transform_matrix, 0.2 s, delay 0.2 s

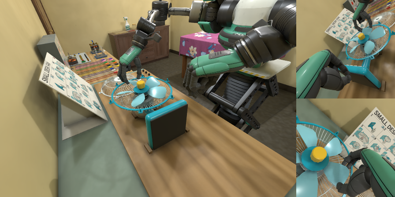R 586 -160 978, 0 -1 -100, 100 6 0, 44, tips 15 17 124, 24 76 126, 6 77 126, -10 41 66, -21 39 59. L 526 148 1036, 15 -19 -97, -63 74 -24, 0, tips 15 -40 124, 17 -52 125, 6 -44 68, -10 -41 60, -21 -40 55. Base. Camera 773 372 1246, -36 -74 -57, -87 48 -9
right matrix: -0.061 0.998 0.001 0.586 0.998 0.061 -0.014 -0.160 -0.014 0.000 -1.000 0.978; gripper: 0.044; thumb: 0.015 0.017 0.124; index: 0.024 0.076 0.126; middle: 0.006 0.077 0.126; ring: -0.010 0.041 0.066; little: -0.021 0.039 0.059
left matrix: -0.761 -0.632 0.150 0.526 -0.649 0.736 -0.193 0.148 0.011 -0.244 -0.970 1.036; gripper: 0.000; thumb: 0.015 -0.040 0.124; index: 0.017 -0.052 0.125; middle: 0.006 -0.044 0.068; ring: -0.010 -0.041 0.060; little: -0.021 -0.040 0.055
base: 0.000 0.000 0.000

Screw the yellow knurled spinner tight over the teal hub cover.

right matrix: -0.059 0.998 0.000 0.581 0.998 0.059 -0.013 -0.160 -0.013 -0.001 -1.000 0.978; gripper: 0.043; thumb: 0.014 0.016 0.125; middle: 0.006 0.075 0.125; little: -0.021 0.039 0.060
left matrix: -0.760 -0.632 0.150 0.526 -0.649 0.736 -0.193 0.148 0.011 -0.244 -0.970 1.036; thumb: 0.015 -0.043 0.123; index: 0.017 -0.050 0.124; little: -0.020 -0.039 0.055
